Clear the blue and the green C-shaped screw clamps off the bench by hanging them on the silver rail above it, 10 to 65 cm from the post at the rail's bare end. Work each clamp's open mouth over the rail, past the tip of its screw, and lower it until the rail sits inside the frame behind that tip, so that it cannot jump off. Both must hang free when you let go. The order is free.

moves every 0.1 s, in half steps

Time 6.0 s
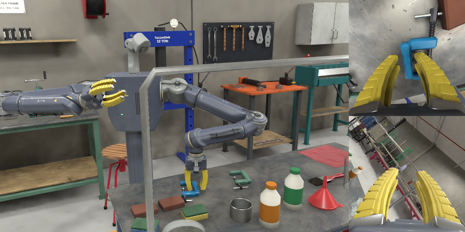C515 R445544533587470460452426453044e310565576 L520667566499600500400499494038e596603607

L500522500
L498512500
hold
hold
hold
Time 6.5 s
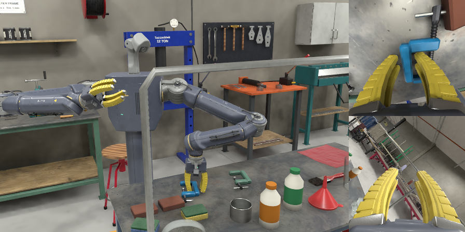C515 R445544533587470460452426453044e310565576 L520670566499600500400499494038e596605608

L502500500500500500462
hold
L500500500
hold
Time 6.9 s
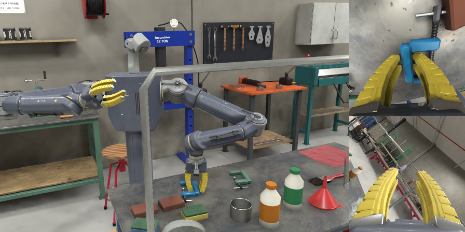C515 R445544533587470460452426453044e310565576 L520670566499600500400499494024e596605608

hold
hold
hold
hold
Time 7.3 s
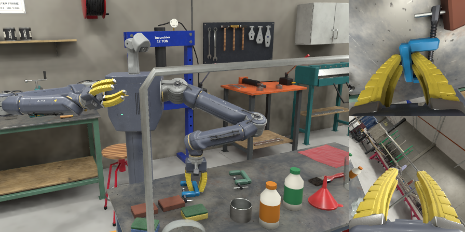C515 R445544533587470460452426453044e310565576 L520670566499600500400499494021e596605608

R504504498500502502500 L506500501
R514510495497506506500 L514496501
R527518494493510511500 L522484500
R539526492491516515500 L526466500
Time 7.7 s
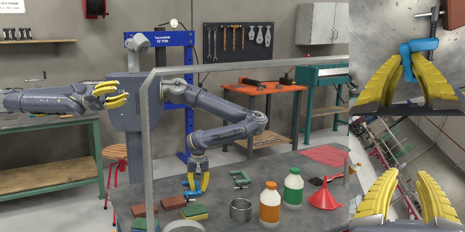C515 R449547532586473457454422457044e312561574 L523668566500600500400500494021e597603609

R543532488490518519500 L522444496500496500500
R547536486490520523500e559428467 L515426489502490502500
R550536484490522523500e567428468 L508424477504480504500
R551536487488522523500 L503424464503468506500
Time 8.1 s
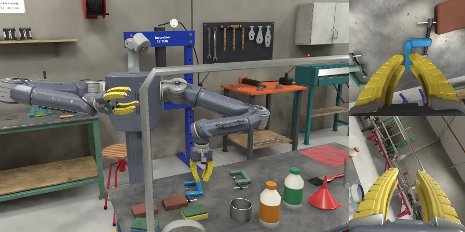C515 R459554530582482446461413470044e324549568 L526654563498600501401498484005e600596610

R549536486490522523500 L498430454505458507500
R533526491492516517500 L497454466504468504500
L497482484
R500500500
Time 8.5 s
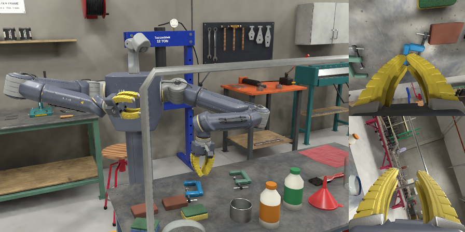C515 R464559528579487440468408478044e334543563 L525646557495600502406496467000e598594606

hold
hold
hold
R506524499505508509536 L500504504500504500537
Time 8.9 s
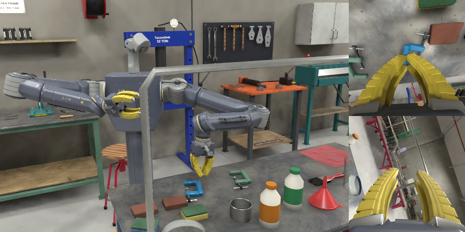C515 R464559528579487440468408477044e334543563 L525646557495600502406496467000e598594606

R516552497512516519500 L499510508500506498500
R528582499519524530500e580454479 L499514510500508498500
R532602497523530536500e611446474 L497514512498510498500
R536618497526536543500e639448473 L499518514498512500500
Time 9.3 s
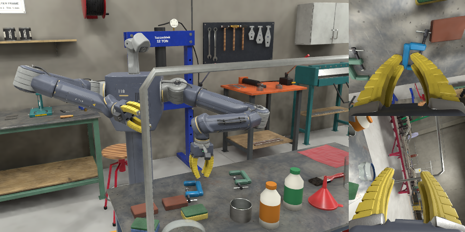C515 R470576527567512427483406469069e349536559 L525649559497600501404497474025e598595607

R538626498530540547500e659456476 L499520516498512498500
R538628500534540549500e668462485 L499520516498514498500
R536628499536536545500e661474495 L497520516498514498500
R536626505542524540500e633490500 L499520516500514498500
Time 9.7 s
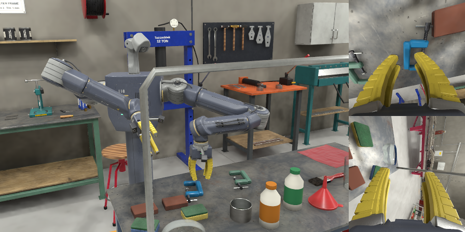C515 R477602527538547420502413450080e380529556 L525653563498600501401498483038e599596608

R535626511551514535500 L499520514500514498500
R535622517560502526500 L499518512498512498500
R534622523567496518500 L499516512498510500500
R532620525571490515500 L497514512500508500500
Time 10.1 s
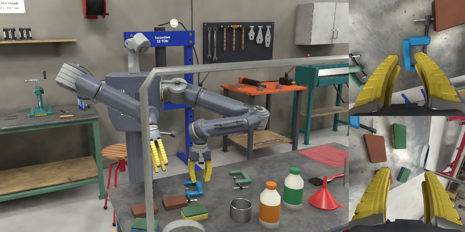C515 R484628531526581448515443419080e394535555 L524656565499600500400499491038e599597609

R534618525571488513500e518588478 L497512510500508498500
R534610525567490510500e518610478
R530602523564490508500e524620482 L500502502
R524584520552490507500
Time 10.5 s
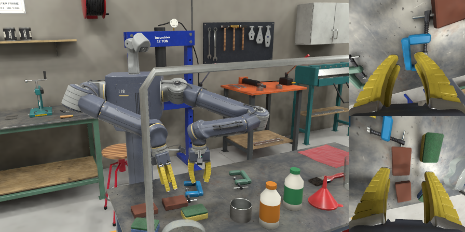C515 R490648535521597487523482404080e399555550 L524658566500600500400500494038e599597609

R519562516538492505500
R509534511520496502500
R504512504508500501500
hold
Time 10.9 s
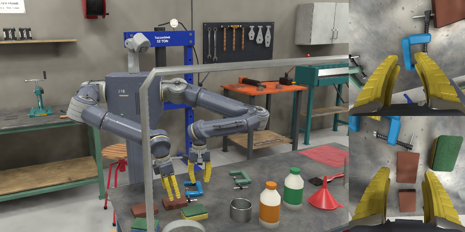C515 R493656537519598506527501404080e403567550 L524658566500600500400500494038e599597609

hold
R498508500 L500514498
R498518500 L500528498
R500530500 L500538498500502502500
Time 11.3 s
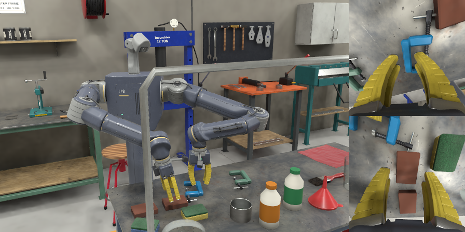C515 R492659537519598506526500404080e403568550 L524661566500600500400500494038e599598609

R502534500 L500538500
R500538500 L500536500
R500536498 L500532502
R500532500 L500524500
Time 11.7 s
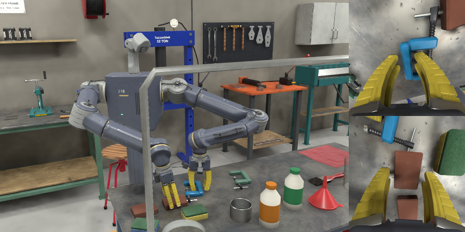C515 R493666537519598506526501404080e404574550 L524668566499600500400499495038e598602610

R500524500 L500518500
R500514500 L500510500
R500506500 L500504500
hold
hold
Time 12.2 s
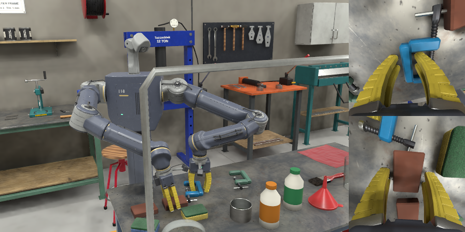C515 R493669537519598506526500404080e404577551 L524670566499600500400499495038e598603611

R500500500500500500478 L500500500500500500462
hold
hold
hold
hold
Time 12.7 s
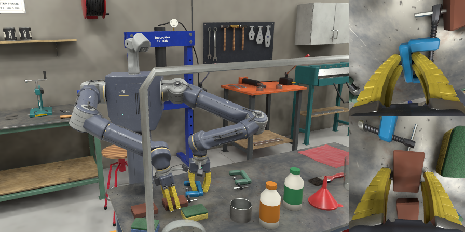C515 R493669537519598506526500404072e404577551 L524670566499600500400499495023e598603611

hold
hold
hold
hold
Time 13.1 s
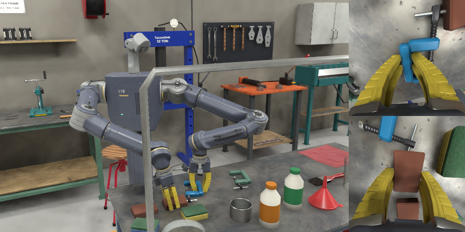C515 R493669537519598506526500404060e404577551 L524670566499600500400499495021e598603611

hold
R500500500500500500490
R500500500500500500490
R500500500500500500490
hold
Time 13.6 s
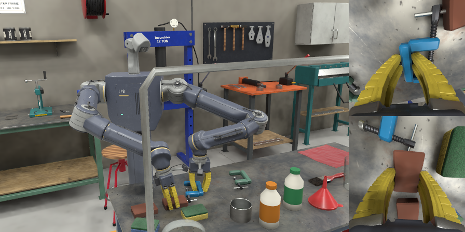C515 R493669537519598506527500404052e404577551 L524670566499600500400499495021e598603611

hold
hold
R498500500 L502502500
R496500500 L506502501
R494500499 L510502501
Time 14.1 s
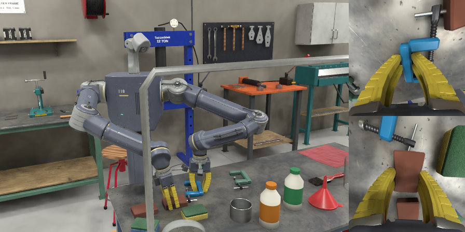C515 R492669537519598506527500404052e404576551 L524670566499600500400499495021e598603611

R494500499 L514502501
R492500499 L514502499
R492500499 L514502499
R494500499 L514500501
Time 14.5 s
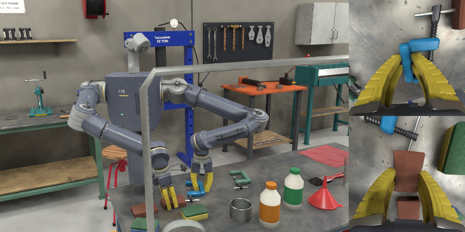C515 R491669537519598506526500404052e402576550 L527670566499600500400499495021e599601613

R494500499 L514500501
L512500501
hold
hold
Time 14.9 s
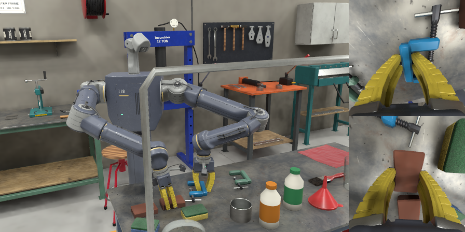C515 R490669537519598506526500404052e401576550 L529670566499600500400499495021e600600614

hold
R500500500500500500525
hold
hold
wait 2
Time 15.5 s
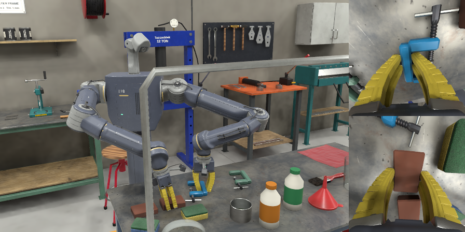C515 R490669537519598506527500404062e401576550 L529670566499600500400499495021e600600614

hold
hold
hold
R500498500 L500498500
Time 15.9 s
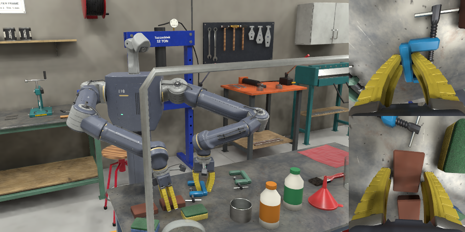C515 R490669537519598506526500404077e401576550 L529670566499600500400499495021e600600614

R500486500 L502490500
R500470500 L504480500
R498452500498498500500e494456497 L504460500
R496440500494498497500 L502444496500498502500
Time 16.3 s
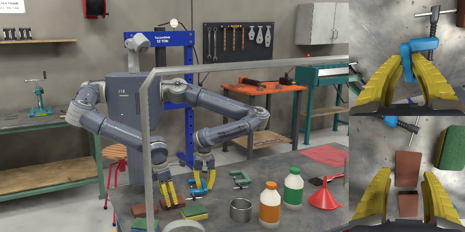C515 R490662537519598505527499404077e401572550 L529665566500600500400500495021e601599614

R494432499486496497500 L503424488500490502500
R490432497476492494500 L500418478502482504500
R486434495467488491500 L497420466503470506500
R482438494459486488500 L494426453503460508500
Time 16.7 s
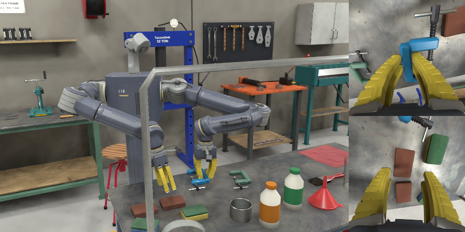C515 R488649536524597491532483407077e395558550 L530652562498600501402498482021e601594612

R480440494455486486500 L491430445503452508500
R482440496455486486500 L491432441505448511500
R482440496455484486500 L492434439505448511500
R482438494455484488500 L492434439505448511500
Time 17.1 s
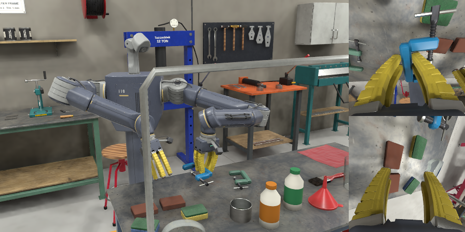C515 R484635535537584461538448423077e386547551 L528637549490599503417493445021e598592605

R485438493453486488500 L490432439503448510500
R489438491453488488500 L490434439503448508500
R501438486453492490500 L492432439503446508500
R514436479455498492500 L492434439505446511500
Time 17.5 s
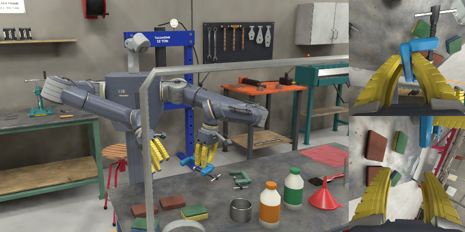C515 R482622533546565439538424448077e379546551 L526624536483598502445492417021e594591597

R532434475454504496500 L492434439503448510500
R543434470454508496500 L492432439503448510500
R547432466454510496500 L492432439503448508500
R547432466454512496500 L492434439503448510500
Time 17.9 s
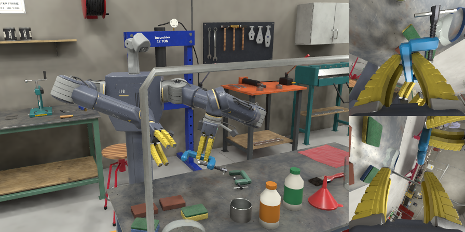C515 R490610527545544422534411469077e389546551 L525613525477597499475493403021e588589588

R549432468454512498500e578500507 L492434439503448510500
R549434468454512498500e575502509 L492434439503448508500
R545434470456512496500e569506510 L491436443503450508500
R541440472460512496500 L491440447501454508500
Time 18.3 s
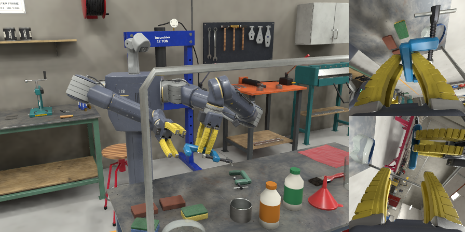C515 R501595520538513408530405499077e404546553 L522599511472596492517497402021e582585580

R534450477466510497500 L496450457501462506500e484474478
R526464484476506498500 L497462468500472504500e489474485
R513480491486502499500 L497478484500486502500e495486493
L499490494e498498498
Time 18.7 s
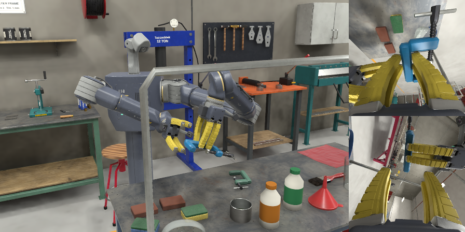C515 R505588517534498406529405512077e412548554 L522593506471595489534499406021e578581576

L500496500498500500500e502500502
Le504500502
hold
R500500498500500500466
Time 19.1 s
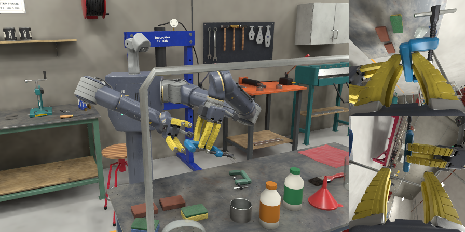C515 R505588517534498406529405512077e412548554 L522593506470595488534499406021e578581576

R503500486504502500500
R509498473506502503500
R514498461508502503500
R514500457508502503500e511484507
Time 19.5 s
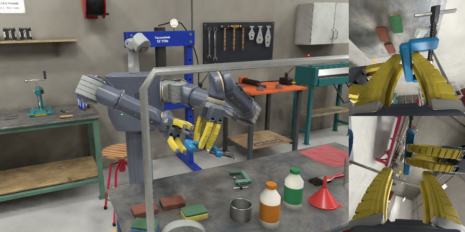C515 R507588511533503405530405508065e413546555 L522593506471595488534499406021e578581576

R514500459e511488507
R513500463e508496503
R511502465502500500500e500516496
R511502467e493530491
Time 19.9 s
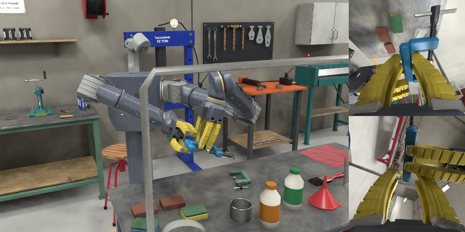C515 R510589503532505405531405506044e414546555 L522593506471595488534499406021e578581576

R509502473e495526493 L500494500498500500500
R506500478
R503500488
hold
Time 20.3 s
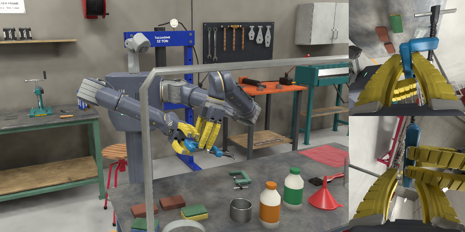C515 R511589499532505405531405506044e414550555 L522593506471595488534499406021e578581576

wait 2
R500500500500500500460
R500500500500500500460
R500500502500500500460
hold
R500500500500500500460
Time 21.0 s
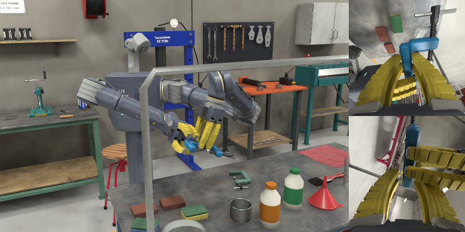C515 R511589499532505405531405506038e414550555 L522593506470595488534499406021e578581576

R500500500500500500467
hold
hold
hold
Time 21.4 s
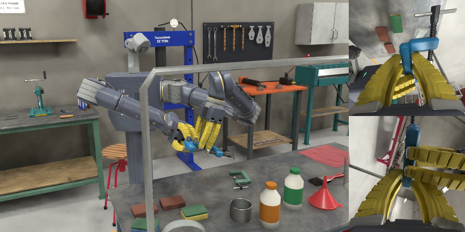C515 R511589499532505405531405506020e414550555 L522593506471595488534499406021e578581576

hold
hold
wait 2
L500500502498500500520
hold
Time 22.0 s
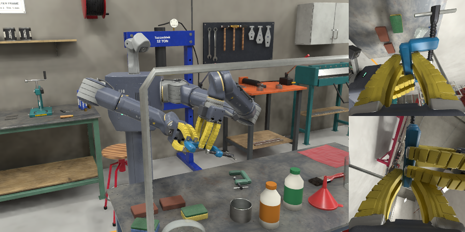C515 R511589499532505405531405506019e414550555 L522593506471595488534499406021e578581576

R500498498
hold
hold
hold
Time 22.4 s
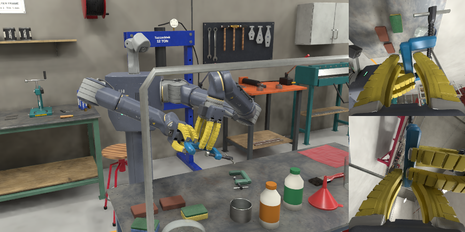C515 R511589499532506405533406505019e414549555 L522593506471595487534498406038e579581576

hold
hold
L504490502
L510470505
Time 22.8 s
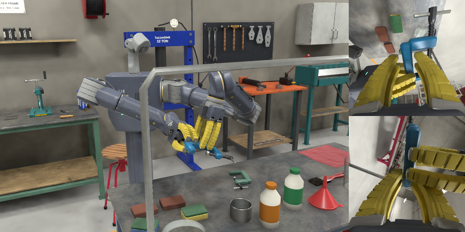C515 R511589499532505405532406505019e414549555 L522592506471595487534498406038e579581576

L517448508
L523430512500502500500
L530432521500508498500e522436518
R500494500500500496500 L537452534498516498500e531446531
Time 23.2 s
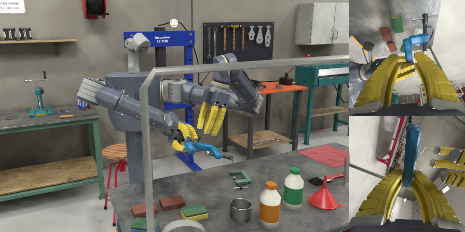C515 R511589499532505405532406506019e414549555 L527579509471595488531498405038e581571578

R500488498501498490500 L544490550498526496500
R501478492504496480500 L550530565497536494500
R501468486509496469500 L553560575497544492500
R502452482512494459500e471502491 L555576581497548492500
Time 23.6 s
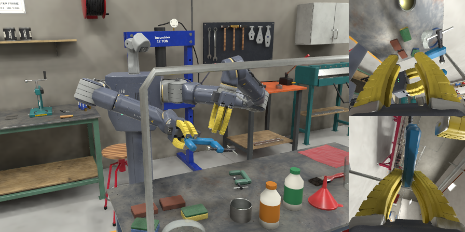C515 R512585497535505407518402502019e411550554 L538586523473596493504494400038e591570590

R502442478514492453500e467502491 L555582583497550492500
R500436476515490449500e463506491 L555582583495550491500
R500438476515490447500e465514491 L555582583495550491500
R502438476515490445500e469520491 L557582584495552489500
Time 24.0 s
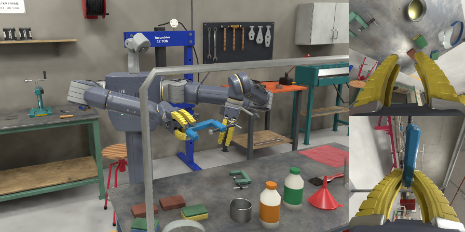C515 R512572492543502410484402491019e404550552 L549603540478597498468491406038e603574609

R502438476515492445500e475524492 L556582586497552490500
R500438474515492445500e479526492 L557582584497550490500
R502438474515490445500e482526494 L557582584497550492500
R502440474517490445500e486528495 L557582584495550491500
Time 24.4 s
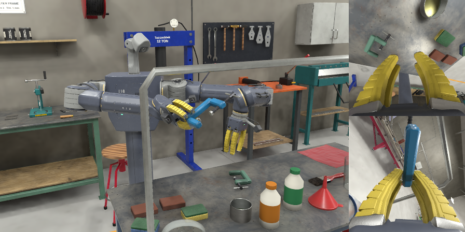C515 R513560486548495412450417477019e400555551 L561620557485599502436492424038e610574629

R500438476517490445500e490530495 L554582585495552491500
R500440476515490447500e496532496 L554580585495550489500
R502438476515490447500e502532498 L555580583495550489500
R502440476515490447500e510532499 L557582582495550491500
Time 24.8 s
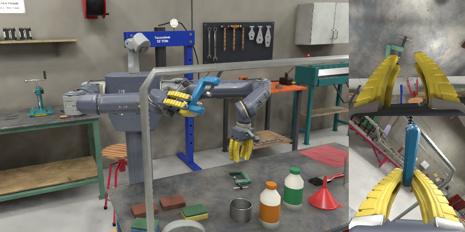C515 R513548481551487415425444464019e399561550 L572638575493600502412495452038e613567649

R502438478515490447500e514530501 L555580581495550491500
R502440476515490447500e520530502 L553574577495548491500
R500440476515492449500e526528502 L544564566497540492500
R502444476515492451500e530524505 L535550553497530494500
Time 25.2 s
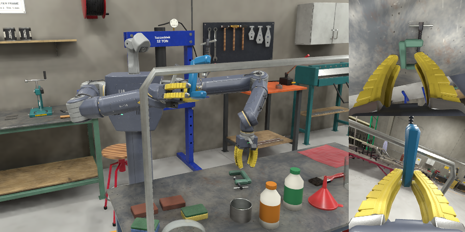C515 R513538477550479416414474455019e402566550 L581651588498600501402498480038e612560662

R502450480512492457500 L523532534498520496500
R501460486509494467500 L510514517
R501472492506496478500
L500500500500500500500
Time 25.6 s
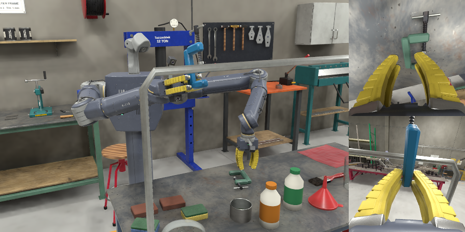C515 R514529473548474416413500450019e407570551 L584655593500600500401500489038e612558665

hold
hold
hold
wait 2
R500494502
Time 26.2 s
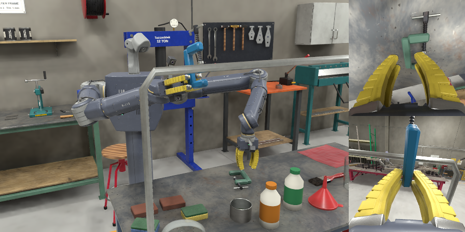C515 R514529473548474416413500450019e407570551 L584655593500600500401500489038e612558665

hold
hold
hold
R507494489498500498500 L500506500
